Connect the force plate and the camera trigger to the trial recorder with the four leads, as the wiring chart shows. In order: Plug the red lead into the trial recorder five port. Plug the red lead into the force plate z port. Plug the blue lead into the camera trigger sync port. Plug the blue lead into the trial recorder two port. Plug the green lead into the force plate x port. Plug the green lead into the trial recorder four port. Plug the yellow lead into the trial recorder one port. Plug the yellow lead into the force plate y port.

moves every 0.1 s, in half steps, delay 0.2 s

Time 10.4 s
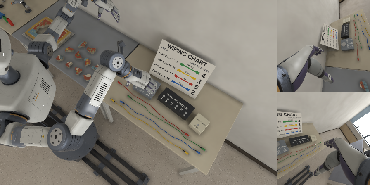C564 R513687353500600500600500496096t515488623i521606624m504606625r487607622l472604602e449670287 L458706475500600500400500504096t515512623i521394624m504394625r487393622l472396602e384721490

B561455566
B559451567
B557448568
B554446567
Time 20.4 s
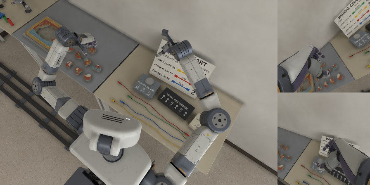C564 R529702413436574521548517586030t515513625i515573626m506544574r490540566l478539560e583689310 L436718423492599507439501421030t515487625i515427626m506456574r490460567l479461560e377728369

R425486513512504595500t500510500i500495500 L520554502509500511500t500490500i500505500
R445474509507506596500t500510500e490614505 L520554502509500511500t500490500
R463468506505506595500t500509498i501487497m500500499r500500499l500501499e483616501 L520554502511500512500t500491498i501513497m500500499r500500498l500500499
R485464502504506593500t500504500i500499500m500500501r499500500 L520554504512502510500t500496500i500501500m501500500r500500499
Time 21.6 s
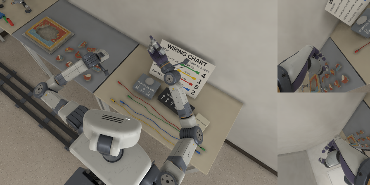C564 R523683415450421536486549586010t515529625i516564626m506544575r490540566l479539559e574744307 L447749425470592526438502421010t515471625i515436625m506456574r490460566l479461559e376737364

R612540475500512592500e513534462 L522556502511500512500
R613556469502514592500e491550460 L522554502509500511500
R615570463504516591500e461568461 L522554504509500511500
R611584458506516587500 L520556504510500509500
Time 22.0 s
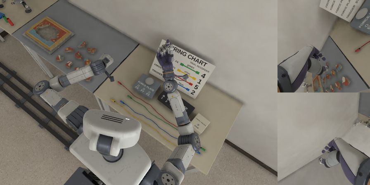C564 R550690410516409537465530589010t515529625i516564626m506544575r490540566l479539559e573756298 L452761426463587533438503421010t515471625i515436625m506456574r490460566l479461559e377735366

R605592454507518583500e456562458 L520556504509500511500
R597600447506520579500e466550459 L522554502509502511500
R590606443507522575500e483536459 L524554503509502511500
R581612438508524571500e485534458 L524554503512500510500
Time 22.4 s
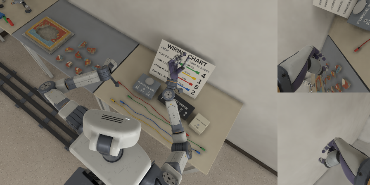C564 R573709401567432529465506593010t515529625i516564626m506544575r490540566l479539559e565769290 L455772427456582538438503422010t515471625i515436625m506456574r490460566l479461559e382742367

R572614434507526567500e487528459 L522554502511500512500
R561620428509528563500e490528457 L522556504509500511500
R551620425508528559500e487528459 L522556504509500511500
R541624425508530557500e479530458 L524554503510500509500
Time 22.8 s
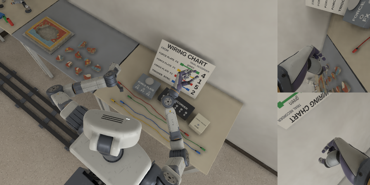C564 R587730389592465516479490597010t515529625i516564626m506544575r490540566l479539559e563774283 L459781428451576543437504422010t515471625i515436625m506456574r490460566l479461559e387749366

R534624420507530554500e481526457 L522554502509502511500
R526626418508532550500e476526455 L522554504509500511500
R519626416507532548500e486520456 L522554504511500512500
R508626415505534545500e478520456 L522554502510500509500
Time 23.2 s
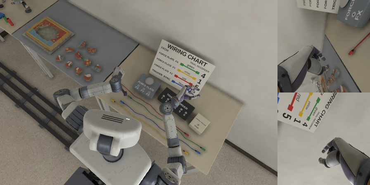C564 R595756373600502496504481598010t515529625i516564626m506544575r490540566l479539559e560779274 L463792429446569548437504423010t515471625i515436625m506456574r490460566l479461559e393758365

R503626411506534543500e476520455 L520554502510502509500
R496624409505536541500e478518456 L520552502510502509500
R490622405503538538500e474518455 L518552503508500509500
R484618408502538536500e461518457 L514546502507500506500
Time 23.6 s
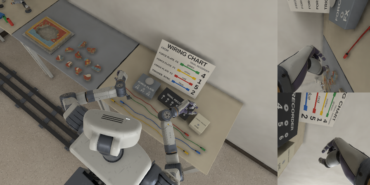C564 R597782355591532475532482593010t515529625i516564626m506544575r490540566l479539559e556783265 L467802429442562552436505423010t515471625i515436625m506456574r490460566l479461559e400764363

R480614411503536532500e452520459 L510542501503500505500
R479596423503530526500e456516464 L504536501501500502500
R480572440501524519500e466510473 L500530500
R489540466499514512500
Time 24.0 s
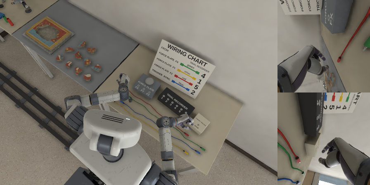C564 R592808334571554454559491580010t515529625i516564626m506544575r490540566l479539559e547788254 L470812430439557554436505423010t515471625i515436625m506456574r490460566l479461559e406770360

R495516488 L500506500
hold
R499500502500500500500
hold
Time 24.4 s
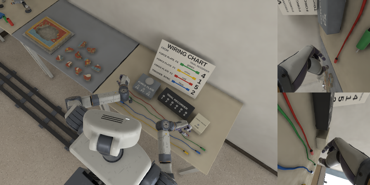C564 R590814329565557450564495577010t515529625i516564626m506544575r490540566l479539559e545788252 L470814430439557554436505423010t515471625i515436625m506456574r490460566l479461559e406770360

R500508500 L500510500
R500524500500502500500 L499524502
R500538500 L499538502
R500542500 L502542501
R501538498 L502538501
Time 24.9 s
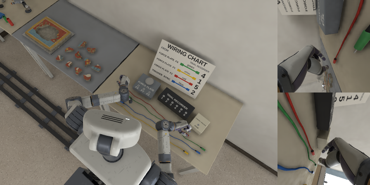C564 R590817329564557449565495576010t515529625i516564626m506544575r490540566l479539559e544788253 L470817430439557554437505423010t515471625i515436625m506456574r490460566l479461559e407771359

R501530498 L500530500
R500522500 L500522500
R500514500 L501514498
L500508500
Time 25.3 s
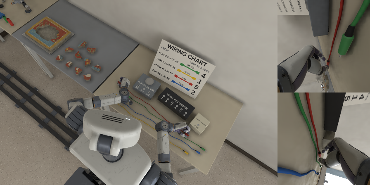C564 R591824329564557449565495576010t515529625i516564626m506544575r490540566l479539559e543788253 L470824430439557554436505423010t515471625i515436625m506456574r490460566l479461559e409773358

R502504501
hold
Lt502500500
Rt503501500
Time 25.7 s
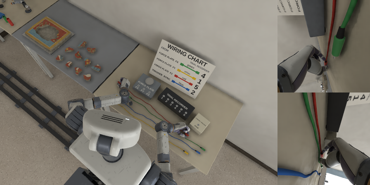C564 R590825330564557449565495576010t513529625i516564626m506544575r490540566l479539559e543788253 L470825430439557554436505423010t514471624i515436625m506456574r490460566l479461559e410773357

hold
Lt503500500
Rt503507500i501494500 L500504500t502495500i500505500
Rt502506500i500494500
Rt501506500i500493500 Lt502495500i501505500
Rt501506499i500492499 L499502502t502494500i501506500
Rt502506499i501492499 Lt502494500i501506500
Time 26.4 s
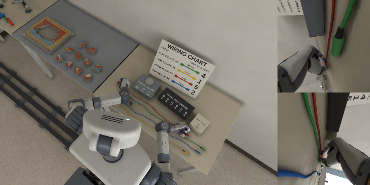C564 R590825329564557449565495576004t514533625i516560626m506544575r490540566l479539559e543788253 L470825430439557554436505423005t513468625i515439626m506456574r490460566l479461559e410773357

Ri501493498m500500499r500500499 Lt502494500i501507500
Rt502511496i502487495m500500497r500500497l500500498 Lt502495499i501506498
Rt503518493i503482492 Lt502489496i502512495m500500497r500500497l500500498
Rt503518493i503481492m500500497r500500497l500500497 Lt503483493i503518492
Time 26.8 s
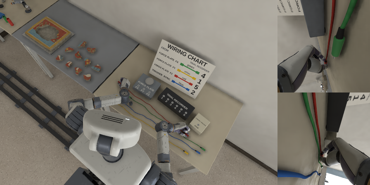C564 R591825330564557449565495576001t514534625i516557626m506544574r490540566l479539559e543788253 L470825430439557555436505423001t513465625i516442627m506456574r490460566l479461559e410773357

Rt503518494m500500497r500500497 Lt503482493i503518492m500500497r500500497l501500497
Rm500500497r500500497l501501498 Lt503482493i503519492m500500497r500500497
R500490500m500500497r500500497l501501498 L500492500t503482494m500500497r500500497l501499498
R500472500 L501474498m500500497r500500497l500500498
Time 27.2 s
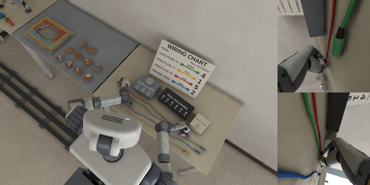C564 R591825330564557449565495576000t514536624i516556626m506544571r490540563l479540556e543788253 L470825430439557555436505423000t514464624i516443626m506456572r490460563l479461557e410773357

R500448508510502509500t502515495i503484494m500500497r500501497l500500498e521496498 L512450495495498490500t503485495i503516494m500500497r500500497l500500498
R496432520524502524500t502510497i502489496m500500497l500500498e533494501 L529434488485496475500t502490497i502511497m500500497l500500498
R495426530535502535500t502508498i502491497m500500497r500501498l500500498e541490504 L544428480476494462500t502491497i502509497m500500497r500499497l500499498
R494432534540504541500m500500497r500501498l500501498e536490506 L551432475471492456500m500500497
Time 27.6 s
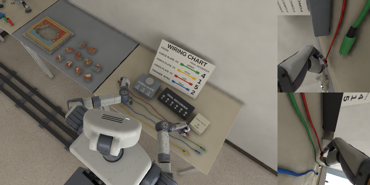C564 R590818331562562451565494575000t514535624i516556626m506544567r490540559l479540553e547788253 L471819430441561553437506422000t514464624i516443626m506456568r491460559l479461554e408772359

R496442536541504544500t501511497i501489497e537488509 L555440475470492454500l500499499
R495448538541504544500t501510497i501491497r499501499e533490510 L557448475470492452500r499499499l500499499
R496456541540504541500r499502499e518494510 L557454477470492452500e515504505
R496462543540504541500e501498511 L557462475470492452500
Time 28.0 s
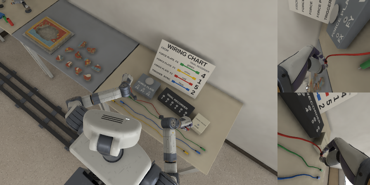C564 R588807338540587471569493572001t514535625i516557626m506544564r490541557l478541551e554786254 L482807424461585536443509418000t514465624i517443626m506456564r491459557l479459552e409772359

R497470545541504544500t501509497r500501500e506498508 L559468476470492452500
R498476548542502542500e518494503 L562476474470492454500
R502484551542502542500e512496503 L566480476470492454500
R503488555542504542500t501511497i501489496e503498505 L568486476470492452500
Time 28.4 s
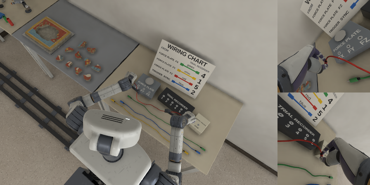C564 R586800348512599496572494569001t514535624i516556626m506544563r490543556l478542551e556785256 L495800418490598516451509413000t514465624i517443626m506456564r490459557l478459552e413774359

R502494557541504544500t501513496i502488495e510496501 L566492476470492452500
R500496556541504544500t502515496i503486495m500501499e509496498 L566496474469492451500
R503504555542504542500t502517494i503485494r500500499e498500499 L568496474470492454500
R501512554542504542500t503518494i503483494e503500497 L568498476472492454500
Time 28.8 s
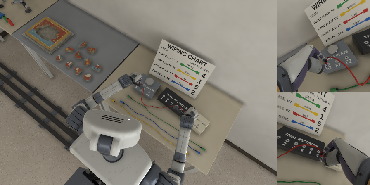C564 R586798358488597521575496566001t514535624i516556626m506544563r490543556l478542551e557784257 L508798413518598498457506410000t514465624i517443626m506456564r490459557l478459552e418777356

R500524542532502532500i502482493e509498492 L558498480476494460500
R501536523518502518500e503500490 L545500482481494467500
R500534508507502506500 L529498488488496478500
Rt503515495i502484494 L512500493
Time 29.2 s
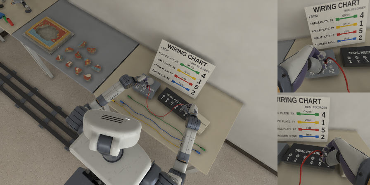C564 R585799370464582545577499564000t514536624i518556626m506545563r490543556l478541551e558784256 L522797408547586481463500407000t514465624i517443626m506456564r490459557l478459552e424782350

Rt502510497i501490496 L502500499499500498500
Rt502508497i501491497
Rm500500501
hold
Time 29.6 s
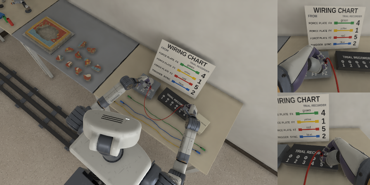C564 R585803371462579548578500563000t514535624i516556626m506545563r490543556l478541551e557784256 L526796406556580478465498406000t514465624i517443626m506456564r490459557l478459552e426783347

Rr500500501
hold
hold
hold
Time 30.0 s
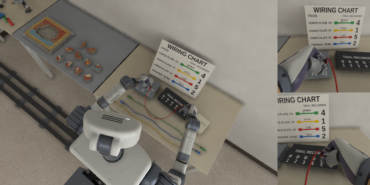C564 R585803371462579548578500563001t514535624i516556626m506545563r490543556l478541551e557784255 L526796406555580478465498407000t514465624i517443626m506456564r490459557l478459552e426783347

hold
hold
R500508500498500499500t503511497i502490496
R502514501494500500500t503515496i502486495
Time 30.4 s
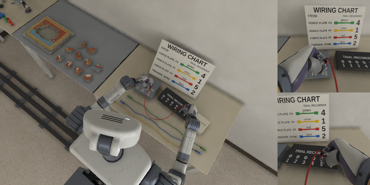C564 R585803371462579548578500563001t514535624i516556626m506545563r490543557l478541551e557784255 L526796406555580478464498407000t514465624i517443626m506456564r490459557l478459552e426783347

Rt503516495r500500499
Ri503486495
Ri503485494m500500499
R498500499
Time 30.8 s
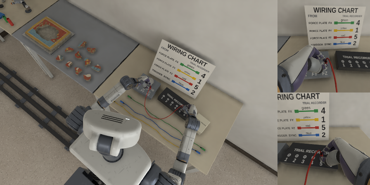C564 R585805371462581545578501563000t514536624i516556626m506545563r490543556l478541551e558784256 L526796406555580478464498407000t514465624i517443626m506456564r490459557l478459552e426783347

hold
hold
hold
hold
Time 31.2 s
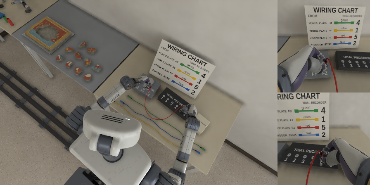C564 R585805371462581545578501563000t514536624i517556626m506545563r490543556l478541551e558784256 L526796406555580478464498407000t514465624i517443626m506456564r490459557l478459552e426783347

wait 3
R501502498
R501502496
R501506496
R501508498
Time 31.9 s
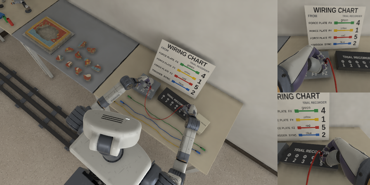C564 R585805371462581545578501563000t514536624i517556626m506545563r490543556l478541551e558784256 L526796406555580478464498407000t514465624i517443626m506456564r490459557l478459552e426783347

R500510500
R500510500
hold
hold
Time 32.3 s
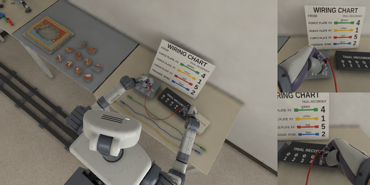C564 R585807370462581545578501563000t514536624i517556626m506545563r490543556l478541551e557784256 L526796406555580478464498407000t514465624i517443626m506456564r490459557l478459552e426783347

R500504500t504518494i502482493
Rt504521492i503480491
Rt504524490i504477489
Rt504527489i505474488
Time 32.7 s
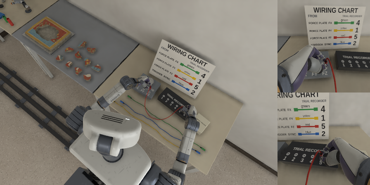C564 R585807370462580546578501563000t514536624i517556626m506545563r490543556l478541551e557784255 L526796406555580478464498407000t514465624i517443626m506456564r490459557l478459552e426783347

Rt505530487i506472486
Rt505531486i506471485
R498506501
R498510501
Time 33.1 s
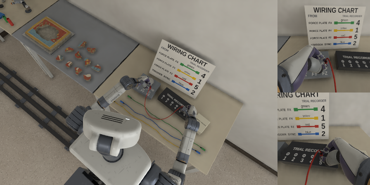C564 R585807370462580546578501563000t515536624i516555626m506545563r490543556l478541551e557784255 L526796406555580478464498407000t514465624i517443626m506456564r490459557l478459552e426783347

R498514501
R499516502
R498518501
R497522503
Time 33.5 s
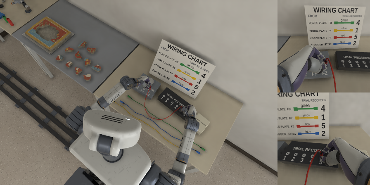C564 R585808370462580546578501563000t515537624i516555626m506545562r490543556l478541551e557785255 L526796406555580478464498407000t514465624i517443626m506456564r490459557l478459552e426783347

R498526501
R498526501
hold
hold
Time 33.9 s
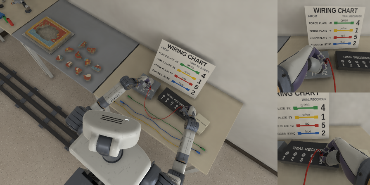C564 R585810370462580546578501563000t515536624i516555626m506545562r490543556l478541551e557785255 L526796406555580478464499407000t514465624i517443626m506456564r490459557l478459552e426783347

hold
R499510502t501516494i503484494 L501508502
R500502500500500500500t499500500i500500501 L501516502
R500498500t500498500i499502500 L501522502
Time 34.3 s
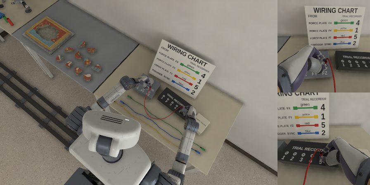C564 R585810370462580546578501563000t516537624i516555626m506545562r490543556l478541551e557785255 L526796406556580478464499407000t514465624i517443626m506456564r490459557l478459552e426783347

R503496497t500496500i499504499 L501522502
R510478486t500493499i499508498m500500502r500499502l500499501 L500520500
R518454480t500493500i499509499m500497504r500497503l501497503 L500518500
R521424492t500496500i499505500m500499505r500498506l500498505 L501516498
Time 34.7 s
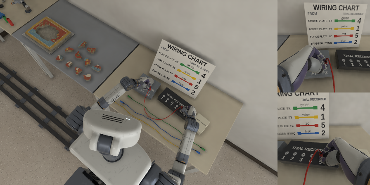C564 R585809370462580546578501563004t515533624i516558626m506545563r490543556l478541551e557785255 L526800406555580478464498407000t514465624i517443626m506456564r490459557l478459552e426783346

R516410515499500498500t500499500m500499507r500499504 L501516498
R508416536497498497500t500501500m500500506r500500503l500500502 L500516500
R500436544497498497500m500501504r500500502l501500502 L499514502
R497454539i500499500m500500502r500500502 L499512502
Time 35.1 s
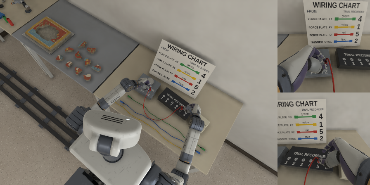C564 R589793371463581546578500563011t515528624i515566625m506543570r490540562l478539556e562782259 L526804406555580478464498407000t514465624i517443626m506456564r490459557l478459552e426784345

R496468528m500500502r500500502 L500510500t503490497r500499500
R498480514498500499500r500500502l500500502
Rm500500502r500500502
hold
